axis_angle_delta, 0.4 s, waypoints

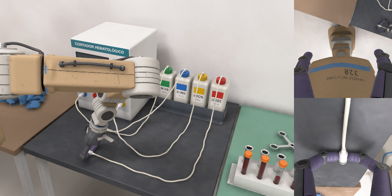R 291 -353 -1, 12 32 -94, -94 34 0, 12, tips 0 -14 129, 0 15 130. L 282 -31 493, 0 0 -100, 0 -100 0, 126, tips 0 75 146, 0 -74 147. Camera -465 -602 695, 86 5 -51, 7 -100 2

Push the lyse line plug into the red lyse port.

right position: 0.0 0.0 0.0; rotation: -0.38 -0.47 -0.79 0.4; gripper: 0.0; thumb: 0.0 1.5 -1.0; index: 0.0 -2.5 -1.6
left position: 0.0 -0.1 -0.1
